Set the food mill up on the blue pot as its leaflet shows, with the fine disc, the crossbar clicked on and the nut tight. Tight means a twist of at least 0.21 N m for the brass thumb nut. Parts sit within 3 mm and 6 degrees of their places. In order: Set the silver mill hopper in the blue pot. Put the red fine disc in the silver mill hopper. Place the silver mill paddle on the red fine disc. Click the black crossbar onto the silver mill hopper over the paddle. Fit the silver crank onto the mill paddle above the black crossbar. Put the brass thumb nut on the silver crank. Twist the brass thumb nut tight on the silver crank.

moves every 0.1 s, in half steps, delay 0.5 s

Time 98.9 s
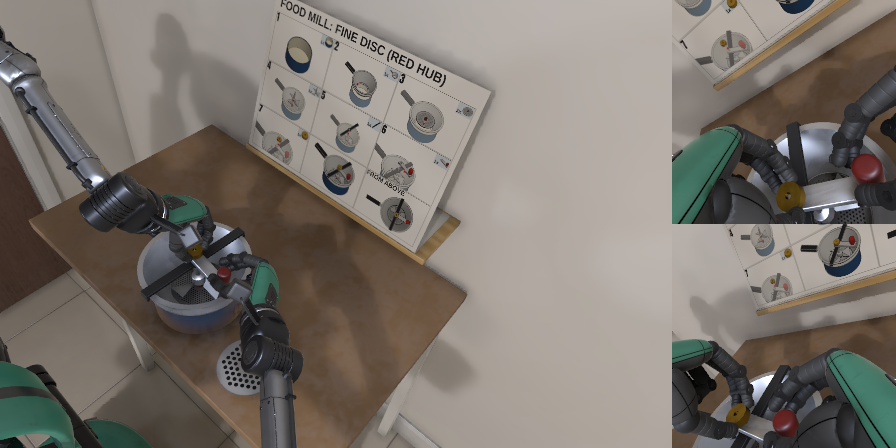C548 R468664368423541549553500585016t515530624i524561625m507561625r490541565l479539559e497635240 L453666378499600499438499422020t516470624i523435625m505436625r490460560l479461554e374586407

L500498502498576498500
L500498502498574500500
L500498502498572500500r500498499l500499499e495564520
L500500504498574500500
L500500502496582500500
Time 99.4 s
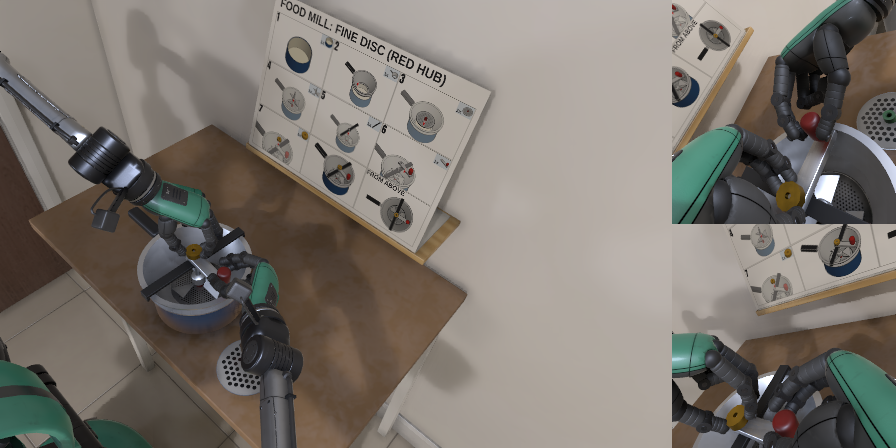C548 R468664368423541548553500585016t515530624i524561625m507561625r490541565l479539559e497635240 L453666379499600500400499500019t516469624i523434625m505436625r490459557l479460552e356589412

L500498502498594500500
L500500500498604500500e568546496
L500500500498612500500
L500498500498618500500t498481494
L500500500498620500500e603520467
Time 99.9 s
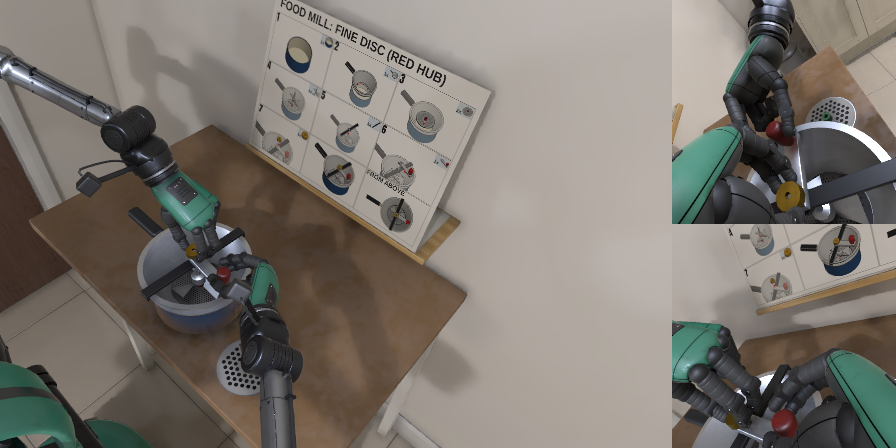C548 R468664368423541548553500585016t516530624i524561625m507561625r490541565l479539559e497635240 L453666379499600500421499562019t516469624i523434625m505436625r490457556l478458551e356603416

L500500498500620500500
L500498498500618500500e600496451
L500498498500602500500t500489497i500506499m500506498
L500498500502566500500t500499500i500501500m500501500
L498498500502530502500t501500500i500499500m500499500
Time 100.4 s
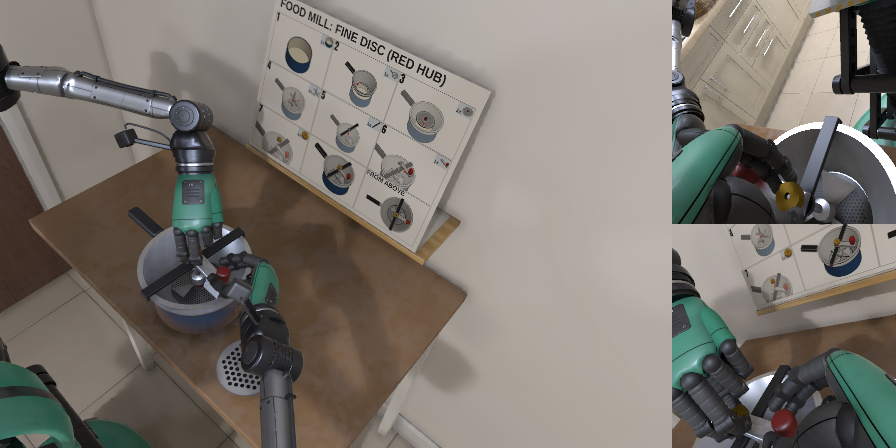C548 R468664368423541548553500585016t516530624i524561625m507561625r490541565l479539559e497635240 L453666379500600499508501600020t514469624i523435625m505435625r490457556l478458551e377612412

L498500502502510502500t500501500i499498500m500498500
Rm500499500 L498500500t500501500i500497500m500498500
Lt500502500i500497500m500498500
Lt500503500m500497500
hold
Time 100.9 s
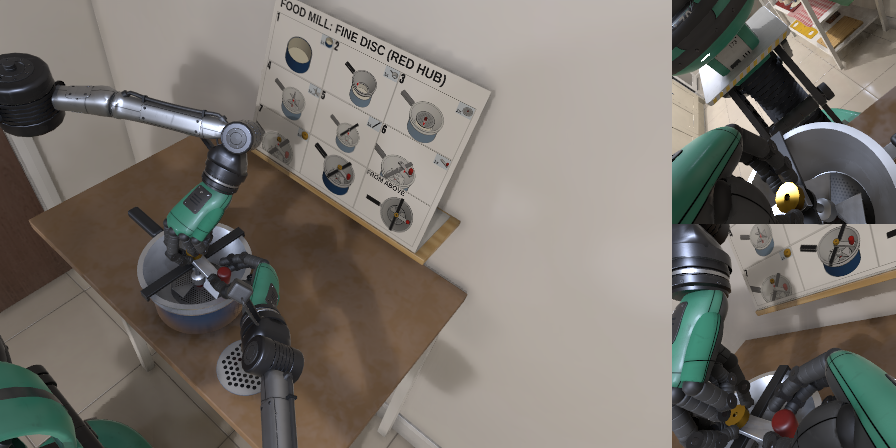C548 R468664368423541548553500585016t516530624i524561625m507561625r490541565l479539559e497635240 L453666379500600499571501570023t514472625i524435625m505434626r490457556l478458551e393612403

Lr500500501l500500501
L500498500500470500500t501501500r500500503l500502504e482496511
L500496502500424500500t501501500i500499500m501500500r500501503l500501503
L498494502500390500500r500502506l501502505e416498547
L496498502500378500500r500501504l500500503
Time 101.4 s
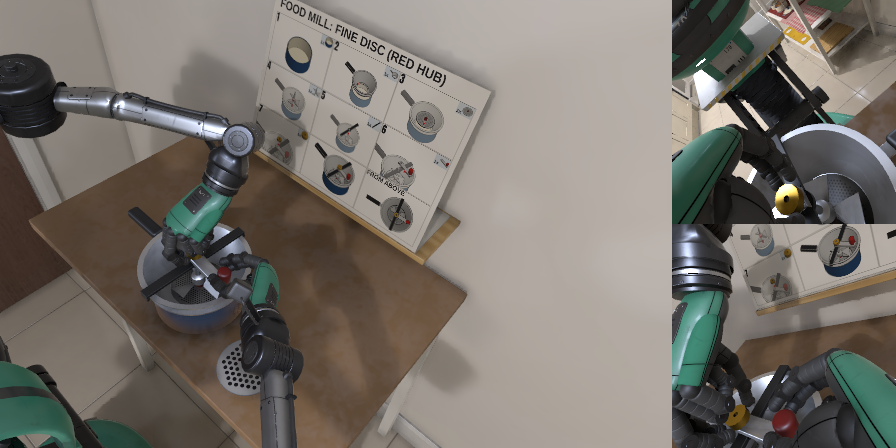C548 R468664368423541548553500585016t515530624i524561625m507561626r490541565l479539559e497635240 L453666379499600499572501569029t514475625i523431625m505430626r490457556l478458551e393612403

L498496500500376500500t500501500r500500504l500500503e389490544
L500498500500376498500r500500502l500500502
L500498500498378498500r500500502e397468523
L500498498498384498500l501500501
L498496498498394498500r500501501l501500501e434440500
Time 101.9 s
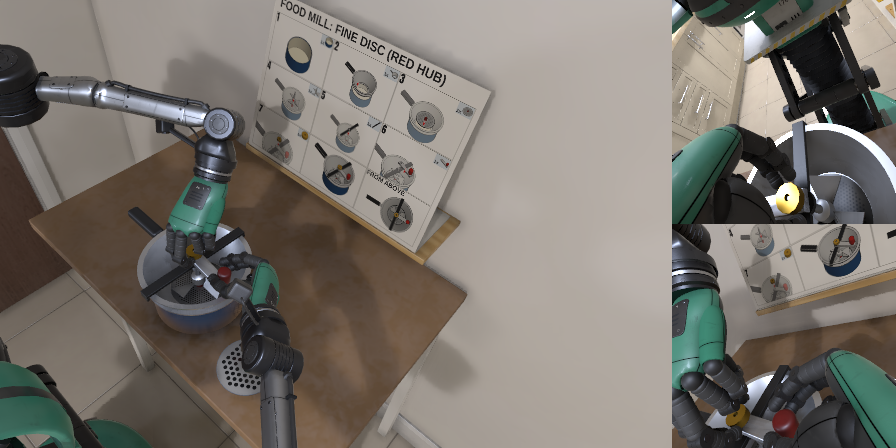C548 R468664368423541548553500585016t515530624i524561625m507561626r490541565l479539559e497635240 L453665379499600500516500599031t515476624i523430625m506430626r490459562l478460556e380611411

L498496496498408498500r500501501
L500496498500420498500r500501501l500501501e476428485
L500498498500426498500
L500498498500428500500e503448484
L500500496500428500500e510478492
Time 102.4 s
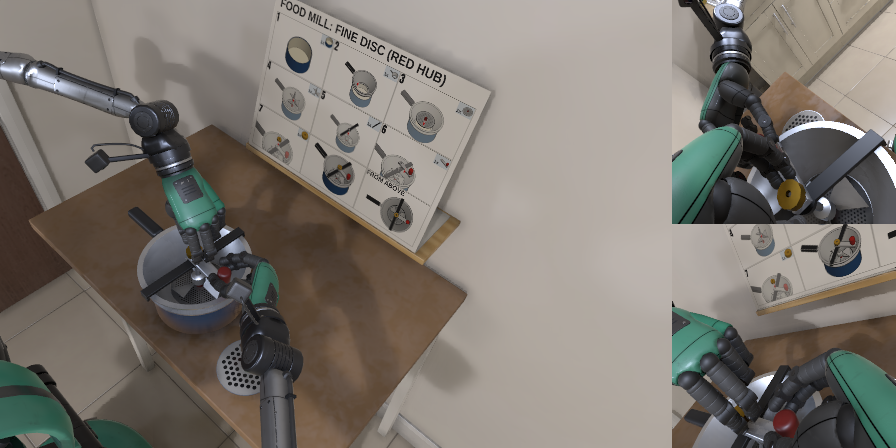C548 R468664368423541548553500585016t515530624i524561625m507561626r490541565l479539559e497635240 L453666379498600500424499565032t514477624i523430625m506430626r490459565l479460559e357602416

L500500498500426500500
L502500498500416500500
L502498498500402500500e563482484
L502498496502388500500
L502498498502382502500e605480463
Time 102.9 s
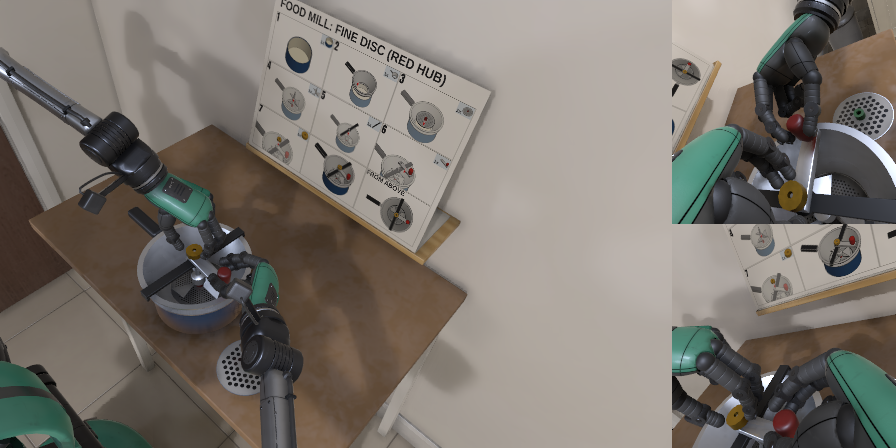C548 R468664368423541548553500585016t515530624i524561625m507561626r490541565l479539559e497635240 L453665379499600499400499504032t514477624i523430625m506430626r490460566l478461560e355589412

L502500498500378502500
L502500498500376502500e610500450
L500502496500376502500
L500500496500378504500e588522455
L498502496500400504500t501495500i500504500m500506500
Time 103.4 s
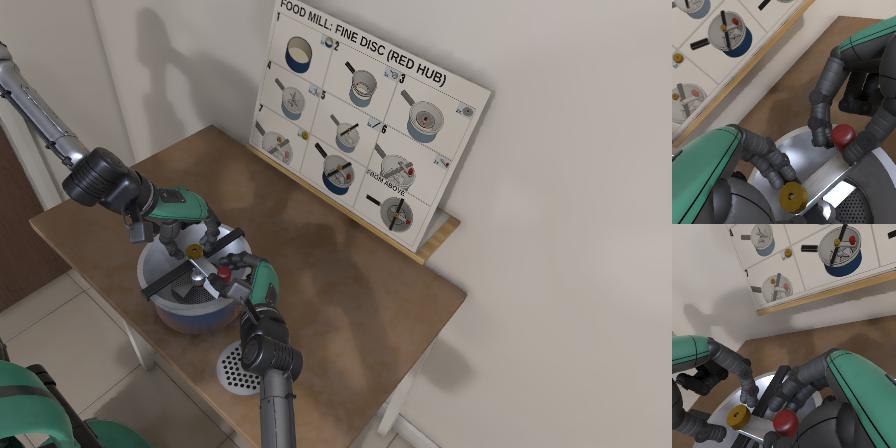C548 R468664368423541548553500585016t515530624i524561625m507561626r490541565l479539559e497635240 L453665379500600498433499426032t514477624i523430625m506430626r490460566l478461560e371586408

L498504496500436504500
L498506498500470504500t500495500i500504500m500506500
Lt500495500i500505500m500501499
L500500498500504500500t500501500
L500500498500518500500t501495498i500502499m500504498
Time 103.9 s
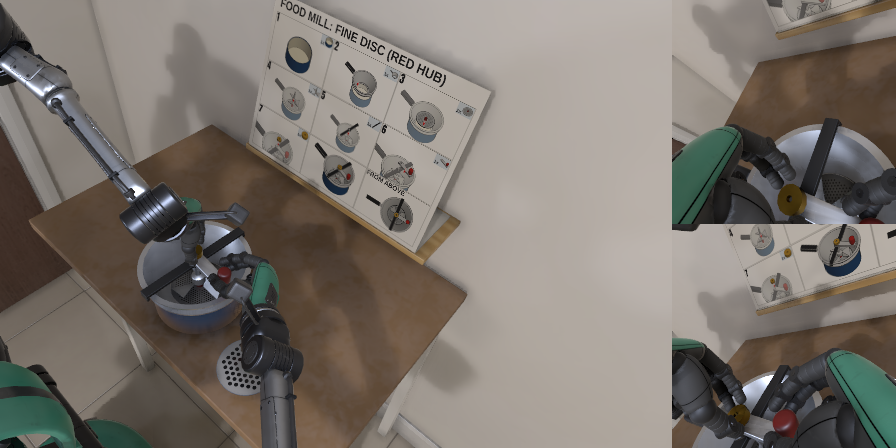C548 R468664368423541548553500585016t515530624i524561625m507561626r490541565l479539559e497635240 L454665379501600499529499404030t515476624i523431625m506431626r490460566l478461560e393589397

L500500500500546500500t502486496i499505498m500509497r500499498l501499498e478482509
L498500500500582500500t502478493i499510497m499512496r500500497
L498500500498608498500t501485496i499507498m500509498r500500497l501500497e431476536
L498498500498618498500t500483495i499508498m500509497r500500497l500500497
L498498502500620498500t500481494i498509497m500510496r500500497e405490543
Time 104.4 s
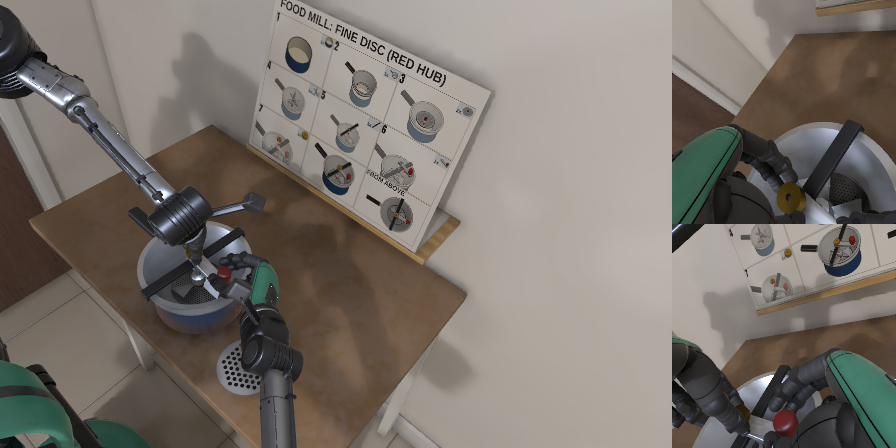C548 R468664368423541548553500585016t515530624i524561625m507561626r490541565l479539559e497635240 L453666379499600499537500407023t515473624i524434626m506435625r490460566l478461560e395590396

L500498500500618498500t500479493i498510497m500511496r500500497l500500498
L498498500500618500500r500500497l501499498e393512541
L498500502500616500500l501499498
L498500502500606498500r500499498l500499498e423504516
L498500502498590498500
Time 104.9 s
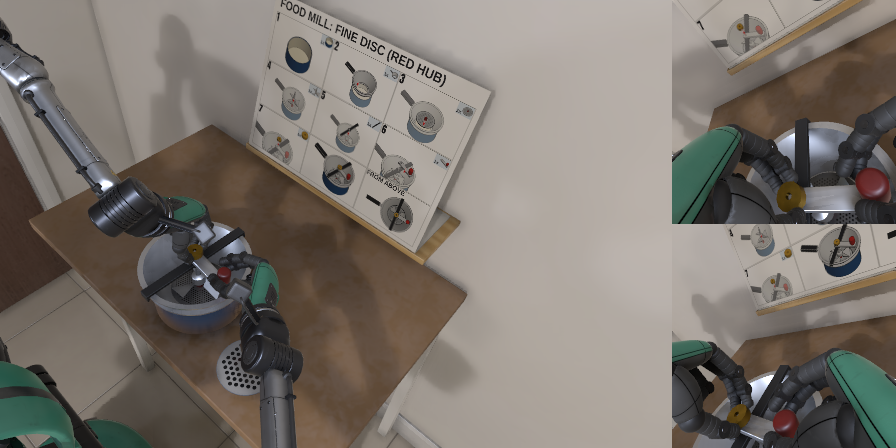C548 R468664368423541548553500585016t515530624i524561625m507561626r490541565l479539559e497635240 L453666379499600499451499413020t516470624i524435625m506437625r490460561l479460555e378585405

L498498502498578498500
L500498502498572500500t499480493i499511497m499511495r499499498l500499499
L500500502498570500500e487558520
L500500502498572500500
L498500504498574500500r500498499l500500499
